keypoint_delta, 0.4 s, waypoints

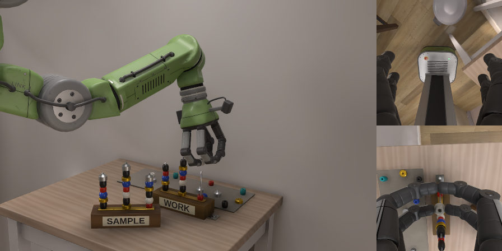R 56 308 912, 25 96 -15, -52 0 -85, 0, tips 18 -8 130, 18 5 130, -18 15 130, -18 -15 130. L -562 266 1032, 0 100 0, 98 0 18, 126, tips 18 74 147, 18 -74 147, -18 -74 147, -18 74 147. Base. Camera 1253, 1 23 97, 100 -3 0

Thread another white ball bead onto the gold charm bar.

R500503499501499499501499499t500501500i500497498m500497499r500503499 L500500500 B500500500
